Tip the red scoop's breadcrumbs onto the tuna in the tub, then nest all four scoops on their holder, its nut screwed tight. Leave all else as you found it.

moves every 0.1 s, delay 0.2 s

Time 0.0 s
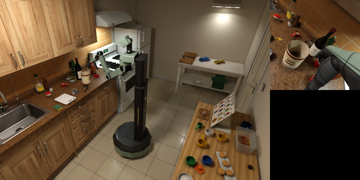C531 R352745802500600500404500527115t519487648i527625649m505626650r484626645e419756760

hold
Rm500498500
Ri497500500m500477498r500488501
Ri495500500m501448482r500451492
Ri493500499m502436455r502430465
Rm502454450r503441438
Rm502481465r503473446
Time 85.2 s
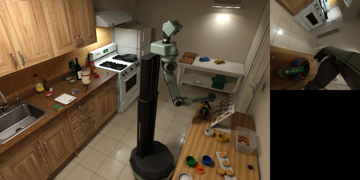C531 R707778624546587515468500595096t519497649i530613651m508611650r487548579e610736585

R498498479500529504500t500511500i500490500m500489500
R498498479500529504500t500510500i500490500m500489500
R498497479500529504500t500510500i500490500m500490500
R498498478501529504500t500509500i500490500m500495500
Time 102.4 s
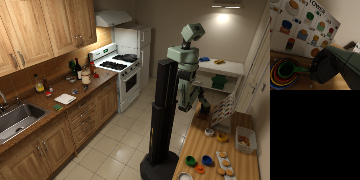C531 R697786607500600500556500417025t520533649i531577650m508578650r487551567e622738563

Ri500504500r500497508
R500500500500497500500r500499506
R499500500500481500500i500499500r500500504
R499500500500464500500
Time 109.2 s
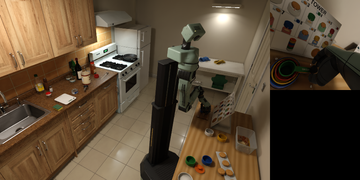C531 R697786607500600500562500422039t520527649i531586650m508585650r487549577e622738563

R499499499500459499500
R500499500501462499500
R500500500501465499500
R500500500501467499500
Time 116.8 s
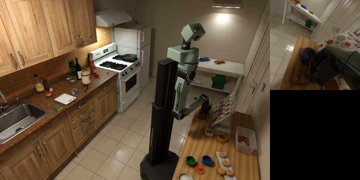C531 R697786607500600500576500565039t519527649i531585650m508585650r486549580e603742540

R500500500500470500500
R500500499500468501500
R501500499500466501500
R501500499500463501500t500501500i500498500m500499500
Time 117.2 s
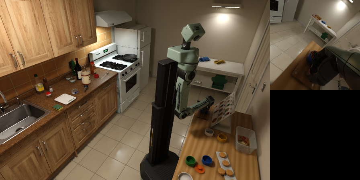C531 R697786607501600500539500592039t519527649i531585650m508585650r486549580e609741543

R500501500499459501500t500505500i500494500m500495500
R500500500499456501500t500505500i500494500
R501500500500455501500t500505500i500494500m500495500
R501500499500454501500t500504500i500494500m500495500
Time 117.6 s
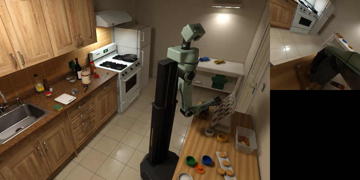C531 R697786607501600500481500598033t519530649i531581650m508582650r486549580e625739548

R500499499499467501500t500504500i500494500m500495500
R500499500499486501500t500505500i500494500m500498500
Rt500504499i499497499m500498499
Rt500510497i499494498m500495498r500500497
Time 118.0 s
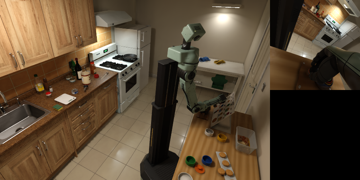C531 R697786607500600501432499573024t520534649i531575651m508577650r486549580e641734555

Rt501517495i498492497m500492497r500500496
Rt502518495i499491497m500491497
R499499500499506500500t502518495i499490497m499490496r500500497
R499499500499524500500r500500497
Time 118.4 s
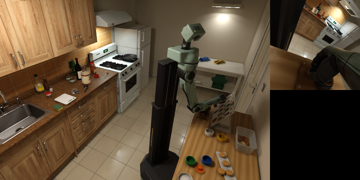C531 R697786606500600500431499573021t519535648i531574650m508577650r486549577e642733556

R499499500500540500500r500500497
R499499499500546499500m500492497r500501497
R499499500500545499500r500501497
R499499500501542499500
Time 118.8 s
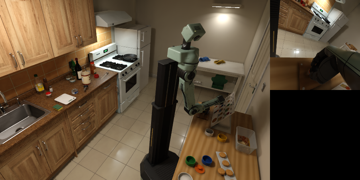C531 R697786607499600499467500595020t519536648i532573650m507576650r487549573e634737552

R499499500501540499500m500491497r500501497
R499499500500537499500
R499499500500533499500
R499499500500531499500t504517495r500501498
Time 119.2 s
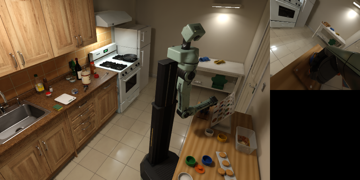C531 R697786607499600500530500595020t518536648i532573650m508576650r486550569e616741545

R499499500500530499500
R500499500500529499500
R500499500500528499500
R499499500500527500500
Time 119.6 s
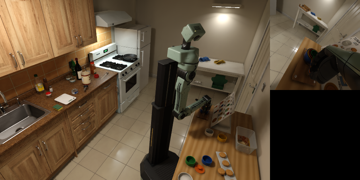C531 R697786607500600500570500571020t519536648i532573650m508576650r486551567e605742541

R500499500500527500500
R500499500500528500500
R499499500499527499500
R500499500499528500500
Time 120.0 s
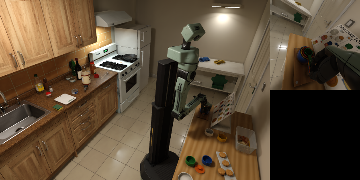C531 R697786607500600501593500536020t520536648i532573650m508576650r486551567e603742540

R500499500500530500500
R500499500500531500500
R500499500499533501500
R500499500499537501500
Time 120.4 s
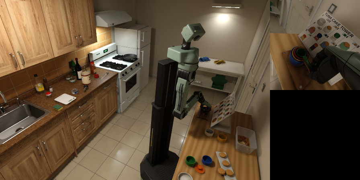C531 R697787607500600501600500493020t520536648i532574650m508576650r486551567e606742543

R500499500500540500500t501512497i498493498m500494498
R500499500500542500500t500504499i499498499m500498499
R500499500499541501500t500499500i500501500m500501500
R500499500499526501500
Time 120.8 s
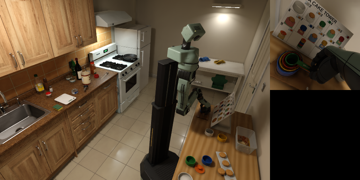C531 R697787607501600501579500439020t520536648i532574650m508576650r486551567e615740554

Ri500501500m500501500
R500499499t500499500m500501500
Rt500497500i500503500m500503500
Rt500493500i500509500m500506500r500498504
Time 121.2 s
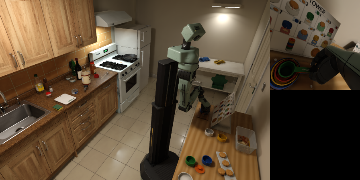C531 R697786607500600500556500417024t520534649i532576651m508578650r486551567e622738563

Rt500492500i499511500m500507500r500497507
Rt500495500i499507500r500497508
Rt500499500i499502500m500502500r500499507
R499500500500490500500t500501500i500499499r500500505
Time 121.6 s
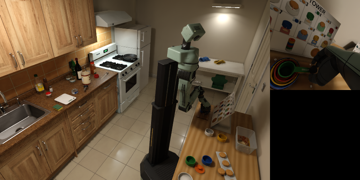C531 R697786607500600500557500418040t520526649i532586651m508585650r486549572e623738563

R499500500500471500500r500500504
R499500500501460500500i500499500r500500502
R499500499501458500500
R499499499501460499500
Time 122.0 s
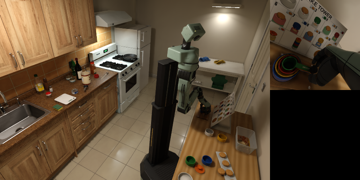C531 R697786607499600499578500437040t520527649i531585650m508586650r487548579e619739559

R499499500501464499500
R500500500500467499500
R500500500501468499500
R500499499501470500500
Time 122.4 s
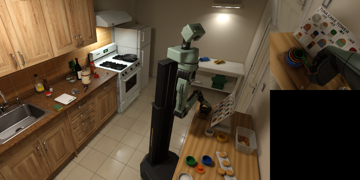C531 R697786607499600499599501490039t520527649i531585650m508586650r486548579e609741546

R500499499501472500500
R500500500501472499500
R500500500501473499500
R500500500501473500500
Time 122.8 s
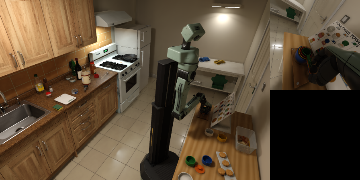C531 R697786607499600499594501535039t520527649i531585650m508586650r486548579e604742540

R500500499500473500500
R500500499500473500500
R500500500501472500500
R500500499500470501500
